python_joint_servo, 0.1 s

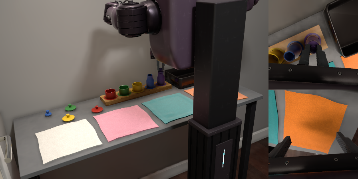R joints 20 107 -44 140 -61 -5 117, 260 -342 154, 0 5 -100, 22 -97 -5, 110. L joints 88 -8 -105 72 -68 -7 140, 478 -136 127, 18 -10 -98, -50 -87 0, 15. Torso joints 794. Base. Camera -757 625 646, 83 -39 -41, -45 -89 -7
right.servo_j([0.347, 1.866, -0.761, 2.446, -1.064, -0.080, 2.033])
right.gripper.move(0.110)
left.servo_j([1.535, -0.137, -1.833, 1.258, -1.183, -0.117, 2.452])
left.gripper.move(0.015)
torso.move(0.794)
base.move(0.000, 0.000, 0.000)

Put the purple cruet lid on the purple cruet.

left.servo_j([1.527, -0.139, -1.839, 1.250, -1.176, -0.122, 2.447])
left.gripper.move(0.012)
